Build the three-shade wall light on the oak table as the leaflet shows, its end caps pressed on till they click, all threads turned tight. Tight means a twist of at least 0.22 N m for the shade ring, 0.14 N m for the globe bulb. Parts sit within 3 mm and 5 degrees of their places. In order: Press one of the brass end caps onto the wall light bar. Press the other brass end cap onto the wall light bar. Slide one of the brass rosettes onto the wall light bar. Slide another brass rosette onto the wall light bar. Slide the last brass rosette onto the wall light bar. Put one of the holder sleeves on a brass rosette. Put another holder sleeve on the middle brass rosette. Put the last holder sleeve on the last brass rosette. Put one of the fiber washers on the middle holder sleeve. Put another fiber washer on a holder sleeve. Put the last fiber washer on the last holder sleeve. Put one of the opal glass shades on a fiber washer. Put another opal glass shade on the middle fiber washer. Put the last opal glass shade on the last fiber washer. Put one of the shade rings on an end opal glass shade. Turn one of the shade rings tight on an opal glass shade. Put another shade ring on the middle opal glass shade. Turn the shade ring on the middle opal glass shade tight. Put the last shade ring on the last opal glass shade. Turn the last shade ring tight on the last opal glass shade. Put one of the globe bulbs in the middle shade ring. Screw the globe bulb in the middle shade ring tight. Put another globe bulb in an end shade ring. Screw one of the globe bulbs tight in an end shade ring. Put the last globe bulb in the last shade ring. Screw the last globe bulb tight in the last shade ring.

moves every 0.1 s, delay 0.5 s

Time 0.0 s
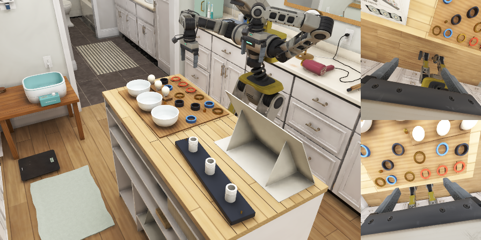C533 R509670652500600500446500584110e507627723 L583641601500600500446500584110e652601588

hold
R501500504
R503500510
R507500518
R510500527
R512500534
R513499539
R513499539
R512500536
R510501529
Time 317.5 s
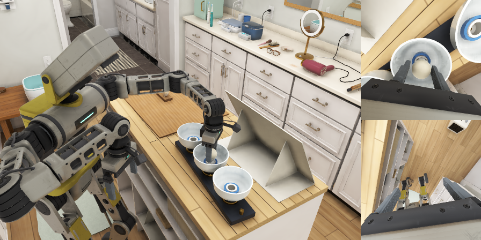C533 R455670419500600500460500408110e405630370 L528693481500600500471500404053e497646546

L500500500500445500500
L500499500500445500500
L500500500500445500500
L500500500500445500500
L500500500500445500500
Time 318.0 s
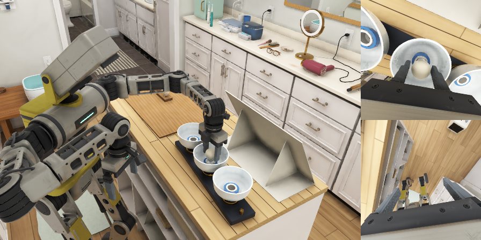C533 R455670419500600500460500408110e405630370 L528693481500600500567500426053e497646546

L500500500500445500500
L500500500500445500500
L500500500500445500500
L500500500500445500500e500497500
L500500500500445500500
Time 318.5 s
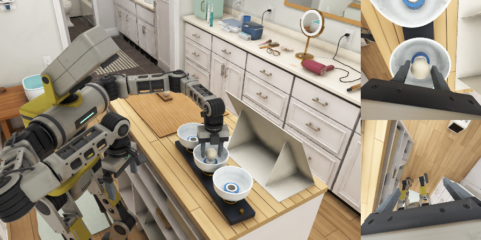C533 R455670419500600500460500408110e405630370 L528693481500600500598500520053e497645546

L500499500500445500500
L500500500501445500500
L500500500501445500500
L500500500500445500500
L500500500500445500500
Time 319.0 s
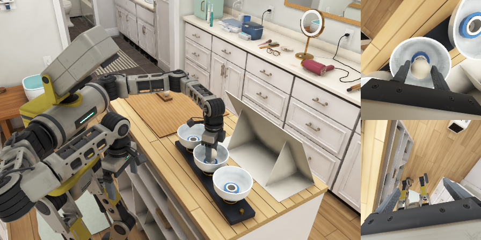C533 R455670419500600500460500408110e405630370 L528693481500600500533500594053e497645546

L500500500500445500500
L499500500500445500500e499496502
L499500500500445500500
L500500500500448500479
L501500500500466500500
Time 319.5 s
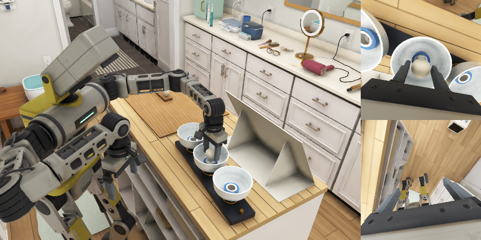C533 R455670419500600500460500408110e405630370 L528693481500600500436500577053e497644546

L500500500500489500500
L501500500500519500500
L501501500500543500500
L501501500500554500500
L501501500500556500500
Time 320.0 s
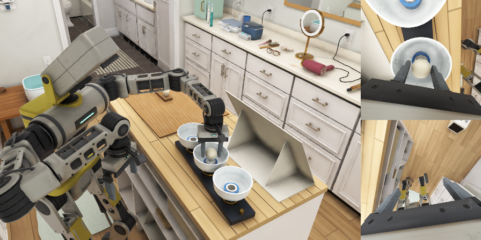C533 R455670419500600500460500408110e405630370 L528693481500600500401500489043e497643546

L500501500500556500500
L500501500500556500500
L500501501500556500500
L500501501500556500500
L500501501500556500500
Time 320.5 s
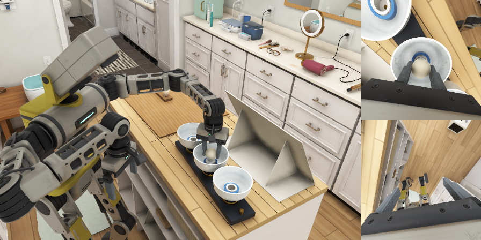C533 R455670419500600500460500408110e405630370 L528693481500600500411500546042e497644546

L500501501500556500500
L500501501500555500500
L500501501500555500500e500497500
L500501501500556500500
L500501502500556500500
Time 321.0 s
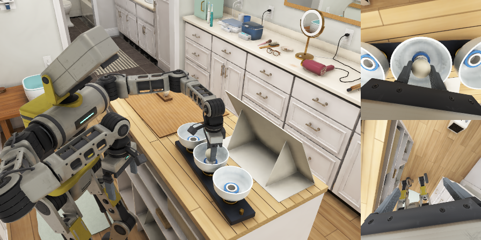C533 R455670419500600500460500408110e405630370 L528693481500600500495500600042e497645546

L500501502500556500500
L500501502500556500500
L500501502500555500500
L501501502500555500500
L501501502500556500500
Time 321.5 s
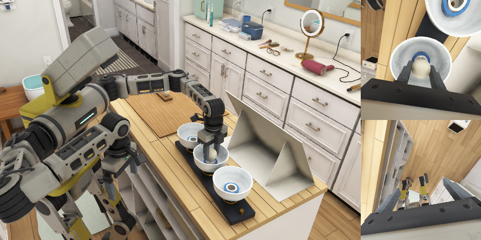C533 R455670419500600500460500408110e405630370 L528694481500600500584500554042e497644546

L501501502500556500500
L501501502500555500500
L501501502500555500500
L501501502500556500500
L502501502500556500500
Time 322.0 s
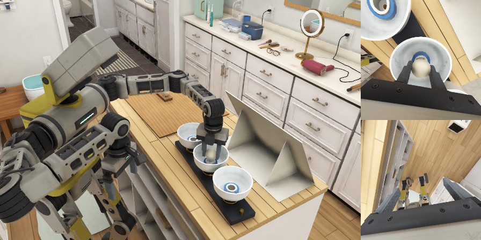C533 R455670419500600500460500408110e405630370 L528694481500600500589500454042e497645546

L502501501500556500500e499497502
L502501501500555500500
L502501501500555500500
L501501501500552500500
L501501501500533500500
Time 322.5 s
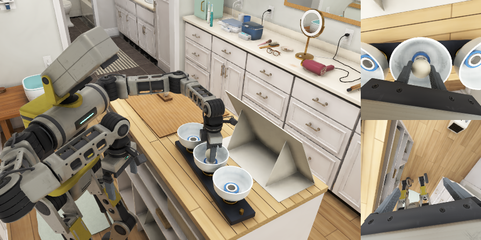C533 R455670419500600500460500408110e405630370 L528694481500600500504500400042e497646546

hold
hold
L501501500500500500500
hold
L501501500500499500511
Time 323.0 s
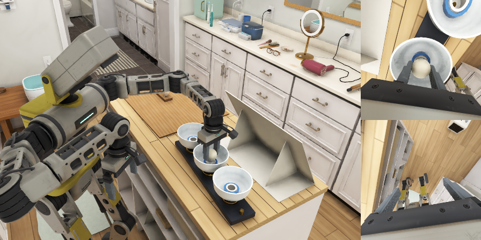C533 R455670419500600500460500408110e405630370 L528694481500600500420500441042e497646546

L501501500500498500500
L501500500500493500500
L500500500500474500500
L500500500500456500500
L500500500500448500500
L500500500500446500500
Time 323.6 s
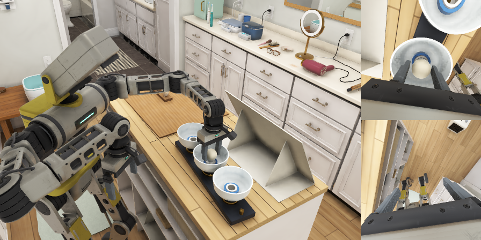C533 R455670419500600500460500408110e405630370 L528694481500600500417500444053e497646546

L500500500500445500500
L500500500500445500500
L500500500500446500500
L500500500500446500500
L500499500500446500500e500495500
